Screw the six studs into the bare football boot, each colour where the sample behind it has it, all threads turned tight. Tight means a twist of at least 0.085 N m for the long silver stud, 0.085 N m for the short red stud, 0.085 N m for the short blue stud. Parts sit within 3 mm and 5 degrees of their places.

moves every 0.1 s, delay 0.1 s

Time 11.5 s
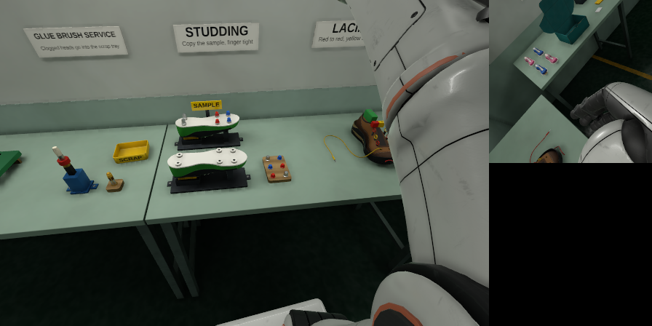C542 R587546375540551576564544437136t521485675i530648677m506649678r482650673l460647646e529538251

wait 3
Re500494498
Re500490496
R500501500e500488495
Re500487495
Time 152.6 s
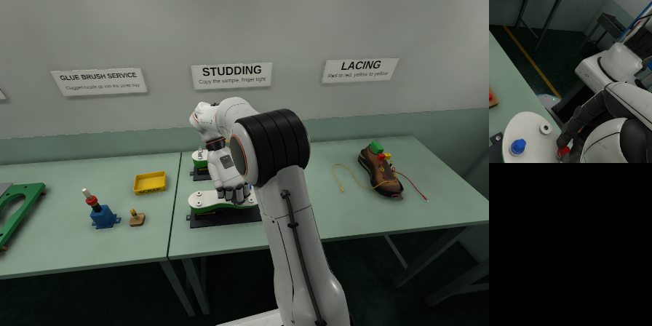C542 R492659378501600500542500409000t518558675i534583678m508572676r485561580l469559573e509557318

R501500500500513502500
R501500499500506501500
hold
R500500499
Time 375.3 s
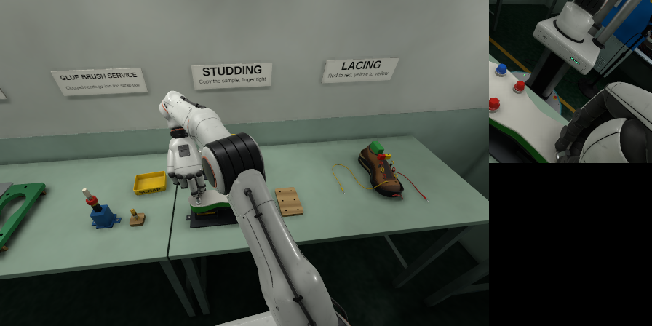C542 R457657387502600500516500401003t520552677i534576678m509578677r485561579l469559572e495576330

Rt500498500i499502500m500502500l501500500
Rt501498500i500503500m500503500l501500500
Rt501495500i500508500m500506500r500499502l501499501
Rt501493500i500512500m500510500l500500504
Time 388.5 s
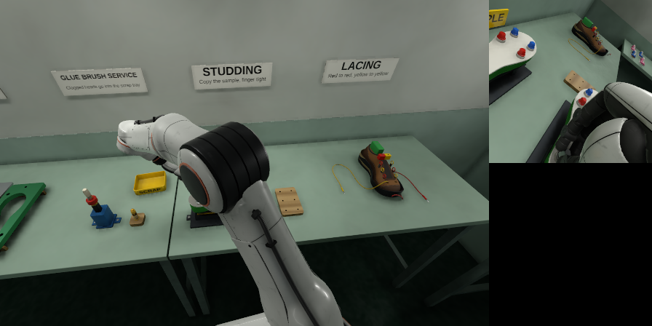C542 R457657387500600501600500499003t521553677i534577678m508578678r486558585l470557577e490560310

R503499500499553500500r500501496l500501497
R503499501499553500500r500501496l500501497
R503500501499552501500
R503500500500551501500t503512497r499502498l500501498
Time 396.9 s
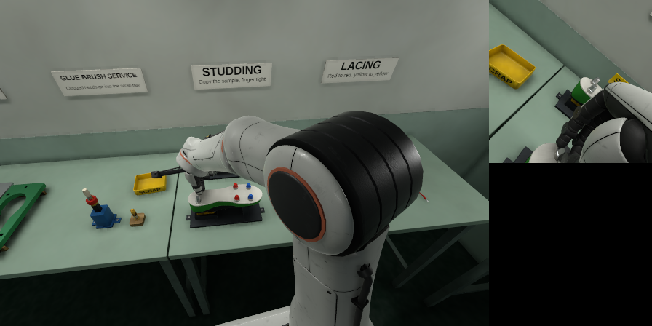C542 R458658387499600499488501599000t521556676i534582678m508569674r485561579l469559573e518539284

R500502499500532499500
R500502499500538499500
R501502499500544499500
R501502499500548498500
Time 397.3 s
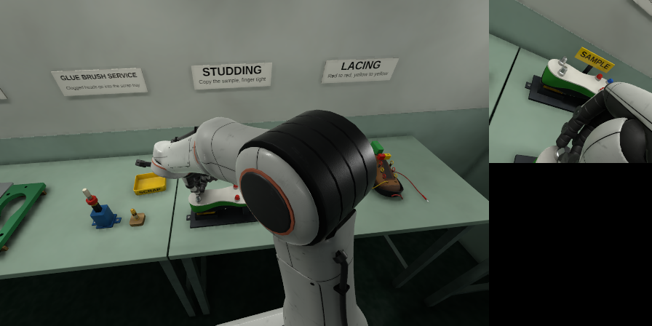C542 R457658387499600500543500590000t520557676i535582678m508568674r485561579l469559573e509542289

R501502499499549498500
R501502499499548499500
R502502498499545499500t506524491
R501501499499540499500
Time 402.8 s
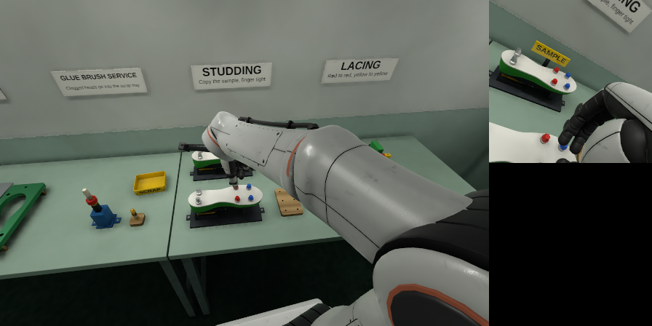C542 R492639379501600498509502600010t522553674i533585677m509584676r486557591l469556583e534537258

R502520500501480501500t499492503i501503501m500504502r500500503l501500502
R502515500501487501500i500501500
R502509500501494501500
R501504500
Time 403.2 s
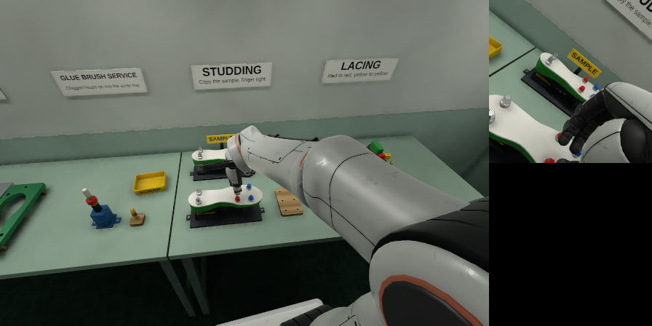C542 R492646378501600499483501598020t521546677i533588678m509588678r486557594l470556584e533537259

hold
R501500500
hold
hold
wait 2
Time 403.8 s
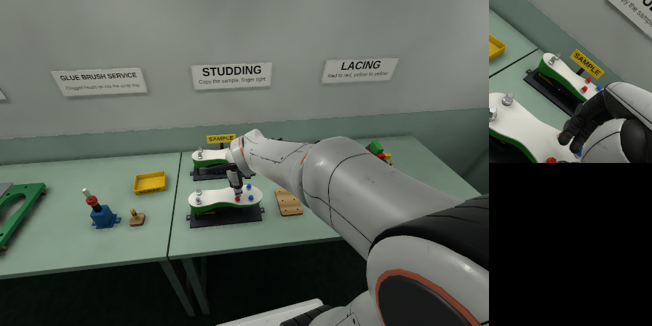C542 R492647379500600500483500598021t521545677i533588678m509588678r486557594l470556585e533537259

R500500500
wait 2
R501505500
R502511500
R503518500
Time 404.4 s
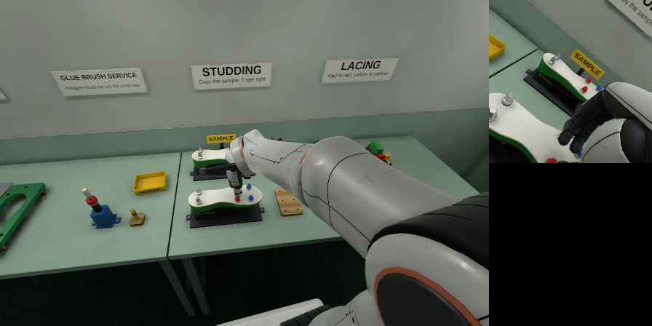C542 R492649379500600500483500598021t521545677i533588678m509588678r486557594l470556585e532537261

R503522500
R502520499
R501513499
R501508499
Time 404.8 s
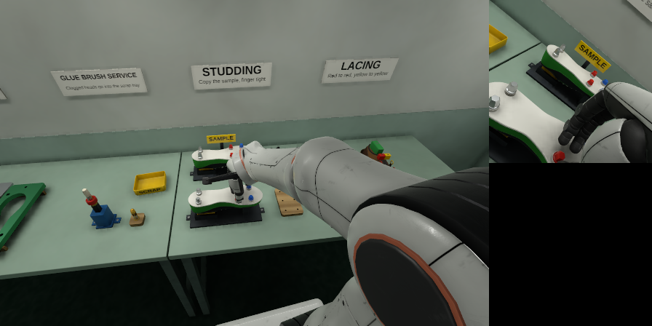C542 R493657379500600499483501598021t521545677i533588678m509588678r486557594l470556585e531537265

R501504500t500504500i500498500m500497500
Rt500506500i500496500m500495500
Rt500506500m500495500
Rt500505500i500496500m500495500
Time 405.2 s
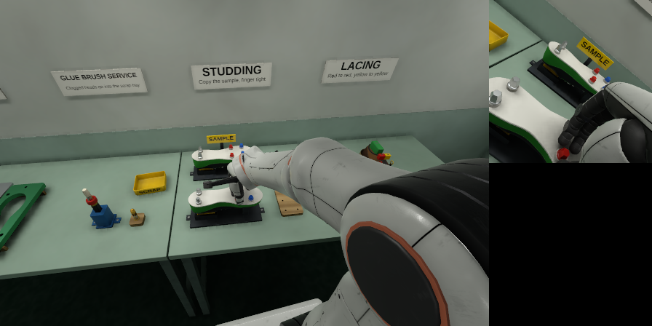C542 R493659379500600500483500599014t521550677i533585678m509584678r486557594l470556585e531537266

Rt500502500i500496500m500495500
Rt500500499i500496500m500495500
Ri500501500m500495500
Ri500501500m500495500
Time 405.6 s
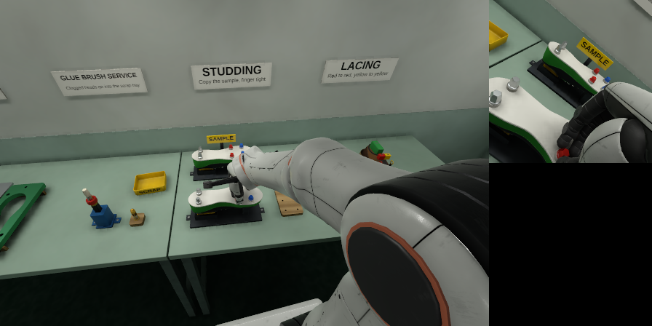C542 R493659379500600500483500599008t521550677i534582678m509578678r486557594l470556585e531537266

Rt501505499i500497499m500499499
Rt501512497i499493498m500497497r500500496l500500497
Rt501513496i499493498m500497497l501500496
Rr500500496
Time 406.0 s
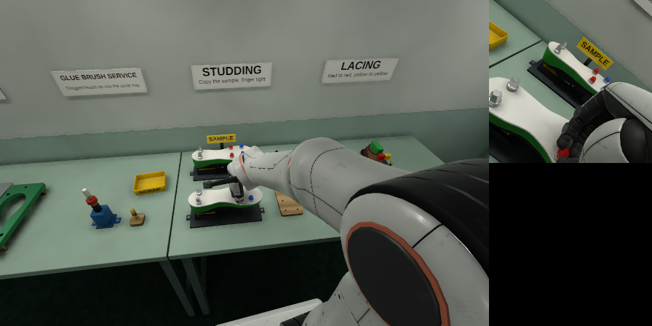C542 R493659379500600500483500599005t521553676i534582678m509576677r486557592l470556583e531537266

Rt501514496i498492498m499495498r500500496l501501496
Rt502516495i498490497m499494497r500500496
Rt502517494m499494497r500500496l500501497
Rt502519494i498488496m500494497r500501496l500501497
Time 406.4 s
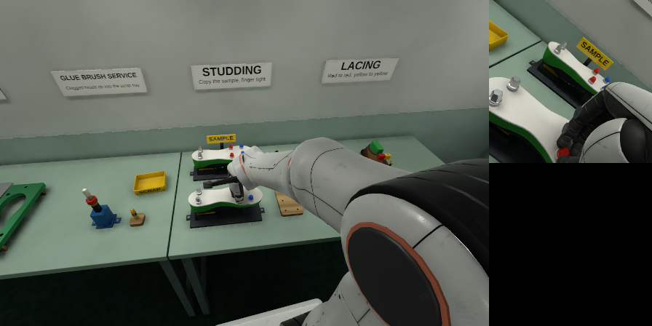C542 R493659379500600500483500599003t521554676i534582678m508574676r486557587l470557578e531537266

R500500500500502500500r499501496l500501497
R500500500500505500500t502519493r499501496l500501497
R500501499500510500500t503521492i497487495r499501497l500501497
R500502499500514500500t503523491i497486494m499494497
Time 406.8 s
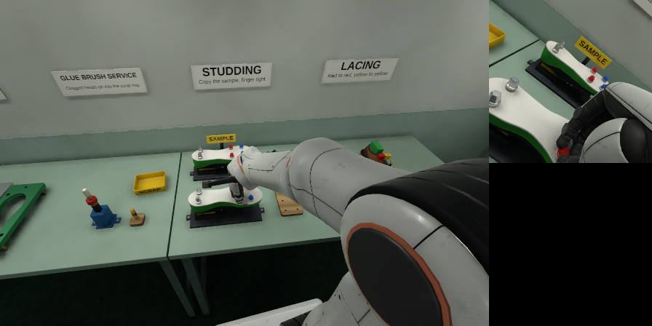C542 R493659379500600500488500599002t521554676i534581678m509573676r486558582l469558574e530537266

R500502499500518500500t504525491i497485494m499493497r500502498l500501498
R500502500499522500500
R501501500500525500500m500496498r500502499
R501502500500526499500t507523491i496484494
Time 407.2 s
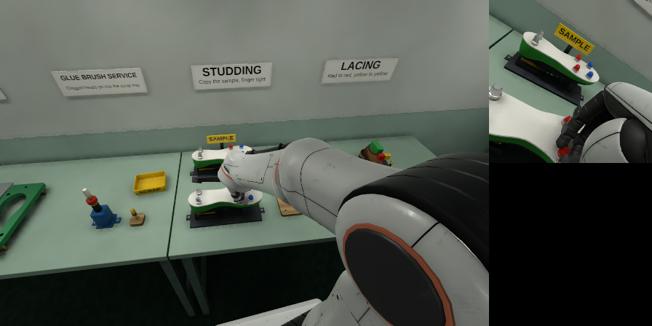C542 R493659379499600500517500598000t518556675i535581678m508570675r486560580l469559572e529537269

R501502500500523499500i496485494m500495497
R501501500499516499500
R501501500499509499500
R502502500499504500500
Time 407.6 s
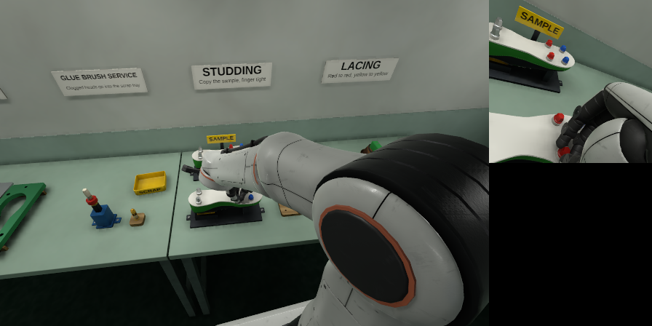C542 R493659379500600500545500589000t518557675i535581678m508571674r486560580l469559572e526537273

Rt509522491i496484494
hold
hold
hold
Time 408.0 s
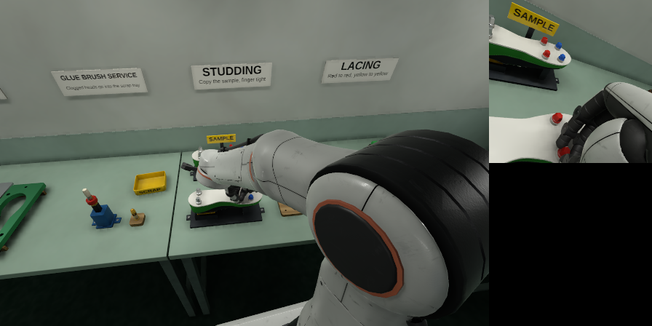C542 R493659379500600500546500589000t518556675i535581678m508570674r486560580l469559572e526537274

R502501499
hold
R502501499500501499500t510522492
R502501499500505499500
R501501499499511500500
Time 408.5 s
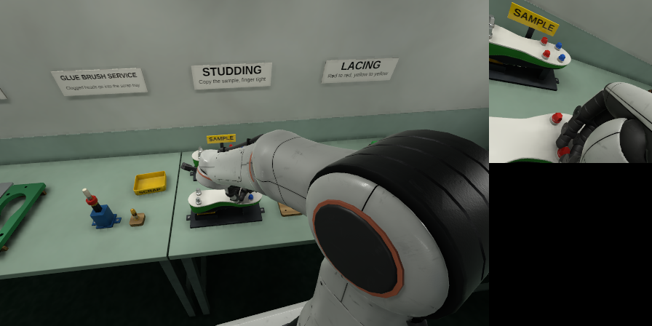C542 R493659379500600501547499588000t518556675i535581678m508570674r486560580l469559572e526537274

R501501499499516500500
R501501499500518500500
R502501499500515500500
R502501500499510500500t511523492i495483494
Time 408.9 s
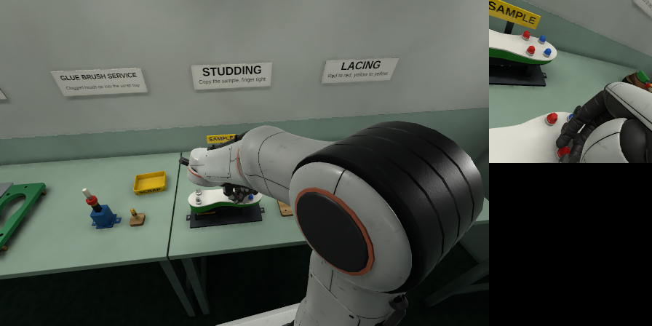C542 R493659378500600501566499575000t518556675i535581678m508570674r486560580l469559572e522538278

hold
R502501499
Rt513523491
hold
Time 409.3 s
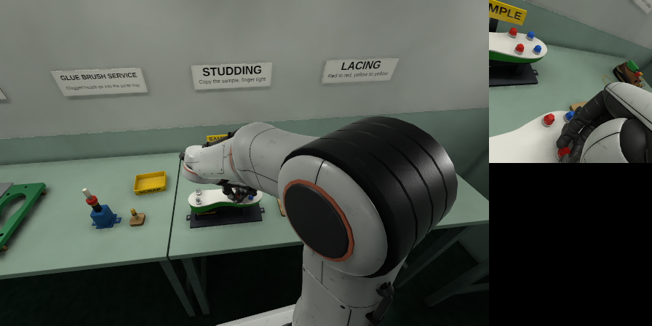C542 R493659379500600501570500571000t518556675i534581678m508570674r486560580l469559572e522538280

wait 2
R503500499t508514495i498489496m500497498
R502499500t501502500i500498500m500499500
R501498501t500499500i500501500m500501500
R500497501t500499500i499502500m500502500
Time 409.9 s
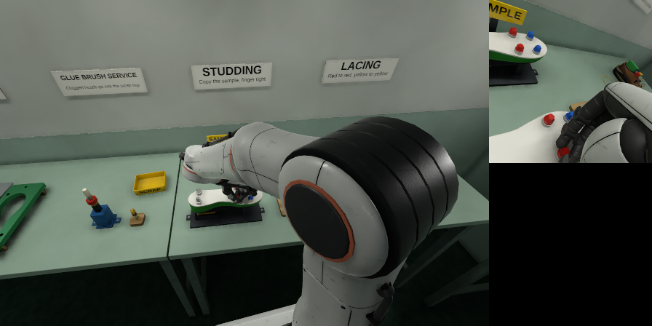C542 R493659379500600500570500571000t518555676i535582679m508571675r486560580l469559572e522538280

Rt500498500i499502500m500503500
Rt500498500i499502500m500503500
Rt501492500i500506499m500512501r500499502l501498503
Rt503493500i500507499m501516503r500499505l500498505
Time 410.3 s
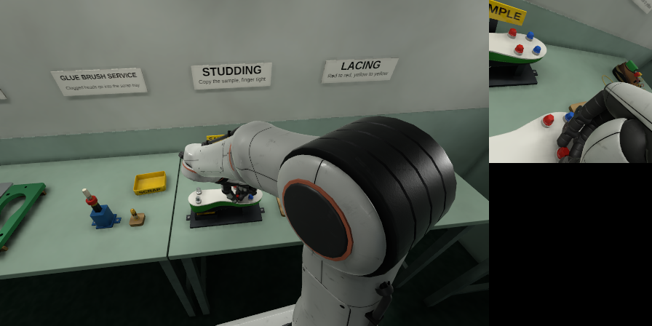C542 R492658379500600500570500571008t518551676i533585678m508575674r486560580l469559573e521538280

Rt503494501i500504500m501518504r500496507l501497508
Ri500499500m501508502r500498509l501498507
Ri500498500m500500501l501500504
Rr500501505l501500502
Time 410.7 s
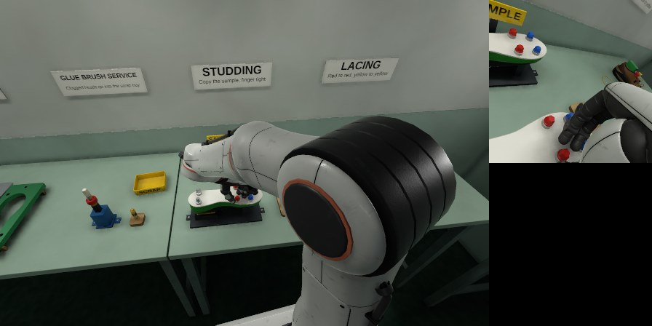C542 R492658379500600500570500571023t521545677i534588678m509590678r486557590l469556581e521538280

R501500500500499500500r500500503l500500503
R501500500500493500500r500500503
R502500499500484500500l500500502
R503500499500472500500
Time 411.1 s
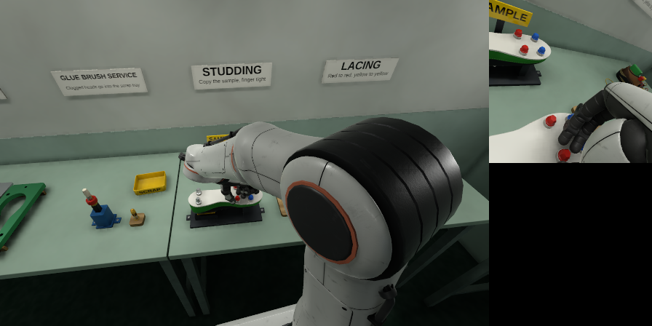C542 R493659379500600500561500579022t521545677i534588678m509588678r486557594l469556584e523538277

R503500499500465500500
R503499499501471501500
R502499500501480501500t501503500i500498500m500497500
R501499500501490501500t501506500i500495500m500495500
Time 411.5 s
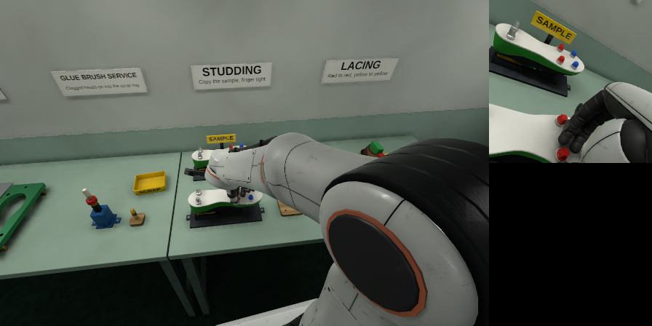C542 R493659379501600499523500597021t521546677i534588678m509588678r486557594l469556584e529537270

Rm500495500
Rt500505500i500495500m500495500
Rt500505500i500495500m500495500
R501499500500500500500t500500499i500495500m500495500
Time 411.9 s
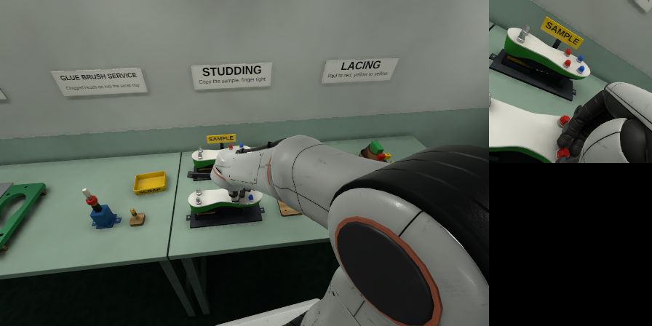C542 R493659379500600500521500598009t521551677i534582678m509581678r486557594l469556584e529537269

Ri500500499m500494500
R501500500t500500499i500500499m500494499
Rt500506499i499496499m500498499r500500499
Rt501516496i498490498m500495497r500500496l501500497
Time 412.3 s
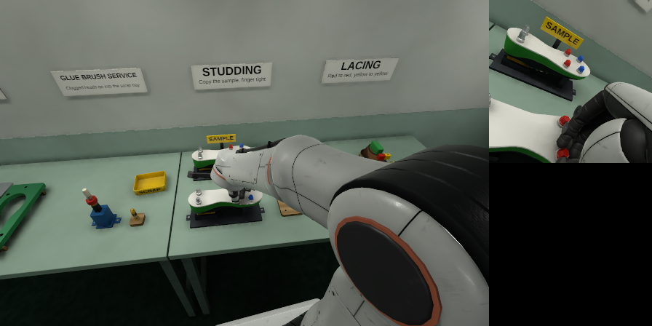C542 R493659379500600500521500598007t522551676i534581678m509576678r486557594l469556584e529537269

Rt502521494i498488497m499493496l501501496
Rm499492495r500500496
Rr500500496l501501496
Ri497489496r500500496
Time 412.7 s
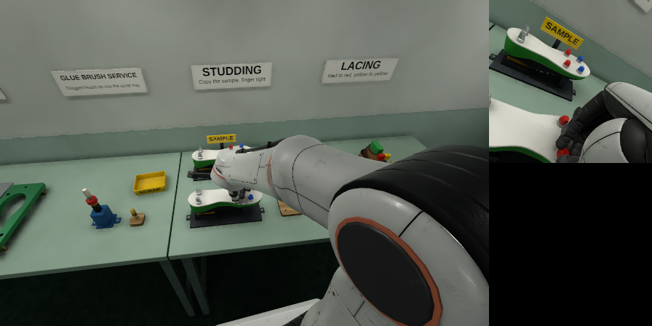C542 R493659379500600500521500598001t522554676i535580679m508572675r486557589l470557580e529537269

Rt502521493i496486495m500496499r500501496l501501497
R501500500500502500500t502525491i496484494m500495498r500501496l500501497
R501500500500510500500t503526490r499501496l500501497
R501501500500520500500i496483493r499501496l500501497
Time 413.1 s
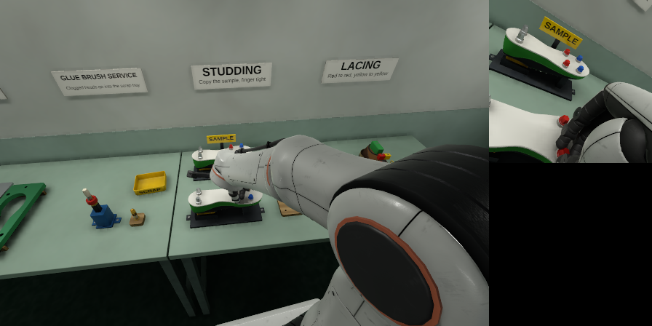C542 R493659379500600500527500596000t521555676i534580679m508572676r486558584l470558576e529537270

R500502499499533500500t503525490r499501497l500501497
R500502499499543500500
R500502500499549499500t506525490m500493497r500502498
R500502500499553499500
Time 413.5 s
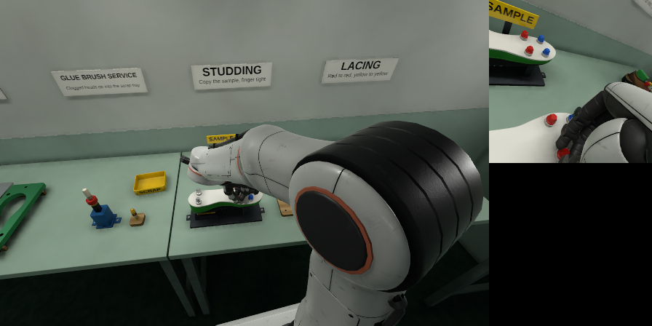C542 R493659379500600500576500565000t516556675i534579678m508573676r486559581l469559573e520539282

R500502500499554500500
R500502500499553500500t511524491r500501499
R500502500499552500500
R500502500499548501500t515524491m499493497
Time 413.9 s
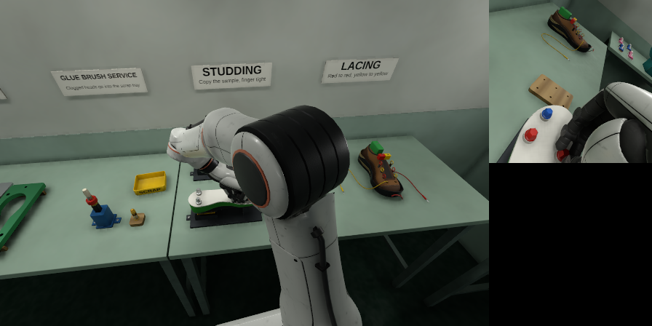C542 R492659379501600500600499492000t512557675i534576677m509576677r486561580l469559572e508546300

R500502500500540501500
R499503500500533501500t520524491m499490496
R499503500500524501500
R499503500500515501500t522523492
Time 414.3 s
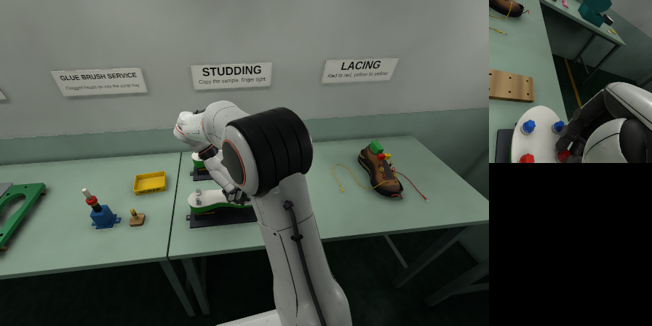C542 R492659379501600500584499446000t511558674i534576677m508577677r486561580l469559572e506552310

R500503499500508501500
Rt523522492i497487495
Rt524522492i496486494m500487494
hold
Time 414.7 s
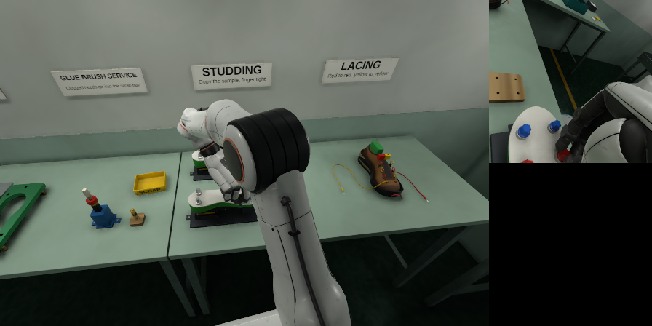C542 R492659379501600500580499440000t512559674i534577677m508575677r486561580l469559572e506553312

hold
R501501500t517520493i497486495m499491496
R501500501t508508498i499494498m499496498
R502499502t500499500i500500499m500501500
R503498502i499501500
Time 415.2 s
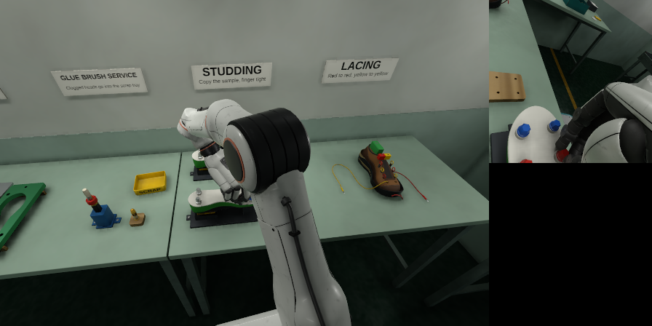C542 R492659379501600500580499440000t512558674i535578678m508575677r486561580l469559572e506553312

Rt501498500i499502500m500502500
Rt501498500i500502500m500503500
Rt502496500i500504500m500506500r500500501l500500501
Rt506489501i500509500m500512500r500496504l500500504
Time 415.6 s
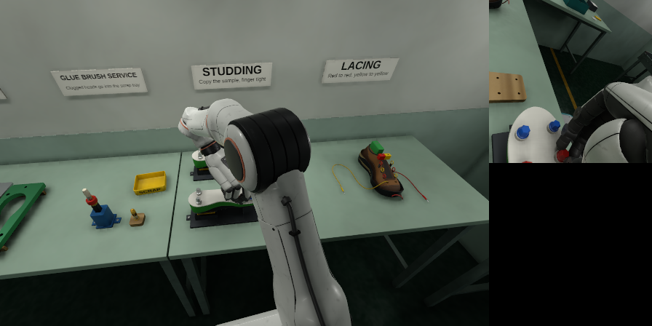C542 R492658379500600500580500440003t511555674i534580678m509578677r486561580l469559572e506553312

Rt510488502i500507500r500497509l500498504
Rt508492502m500506501r500499506l501497508
Rt504498501m500501501r500500504l501498505
Rt501501501r500500503l500500504
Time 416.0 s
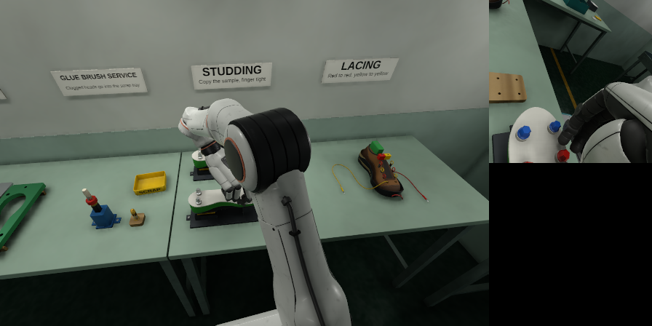C542 R492658379500600500580500440024t521543676i534588678m509589678r486558587l469557579e506553311

Rl500500502
R501499498t500501500r500500503l500500502
Rr500500503l501500502
Rr500500503l501500502
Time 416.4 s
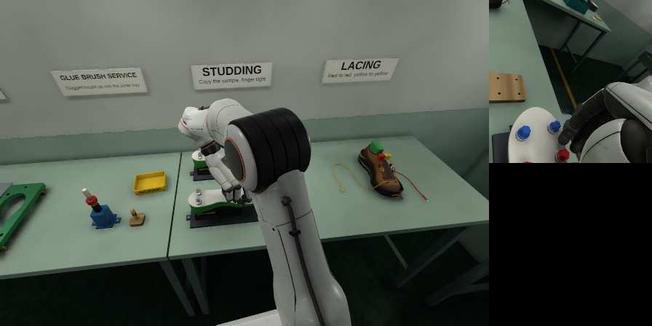C542 R492658379500600500580500440022t521545677i534588678m509588678r486557591l469557582e507553311

Rr500500503l501499501
Rl500499501
R501499499500495500500
R501498499500485500500
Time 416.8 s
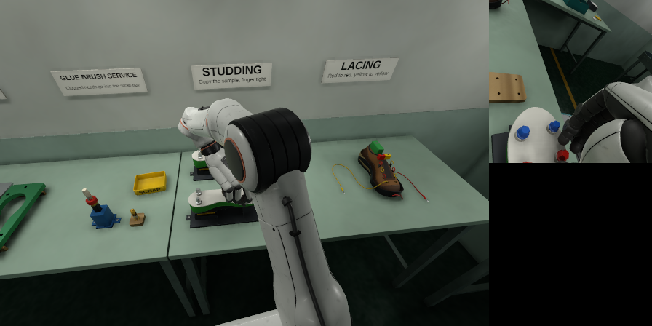C542 R492658379500600500582500442022t521545676i534588678m509588678r486557594l469556584e506553311

R501498498500473500500
R500500498500460500500
R500501498500459500500
R500500498501469500500
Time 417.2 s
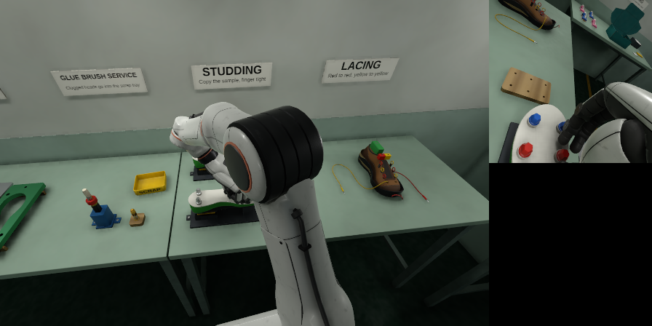C542 R492659379500600499599500490022t521545676i534588678m509588678r486557594l469556584e508547301

R501500499501482500500t500505500i500496500m500495500
R501500499500493500500
Rm500495500
Rt500504500i500496500m500495500
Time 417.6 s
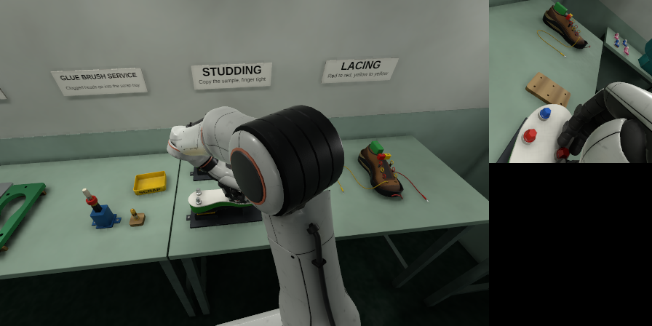C542 R492659379500600499600500507013t521550677i534584678m509583678r486557594l469556584e510545297

Rt500504500m500495500
Rt500504500i500496500m500495500
Rt500499500i499501500m500495500
Rm500495500
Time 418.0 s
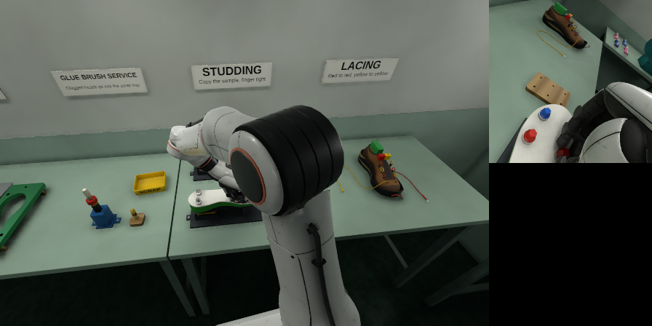C542 R492659379500600500600500506007t521552677i534583678m509577678r486557594l469556584e510545297

Rt500506498i499496499m500498499r500500499
Rt501517495i499490498m500495497r500500496l501500497
Rt502521493i498489496m500494495l501501496
Rt502519494m499493496r500500496
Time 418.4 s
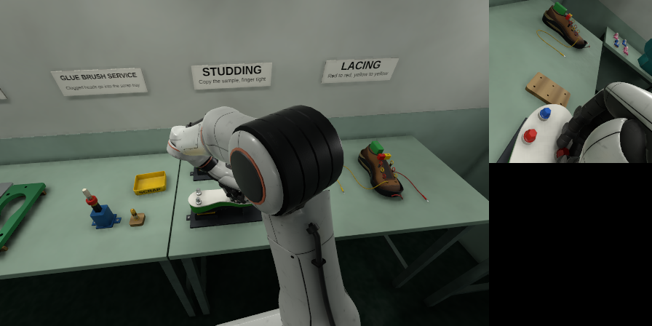C542 R492659379500600499600500506004t521554676i534582678m509575677r486557591l470556582e510545297

Rt502519494i498490496r499500496l501501496
Ri498489497r499500496
Rt502520493r500501496l501501497
Rt502522492i497486495r500501496l500501497
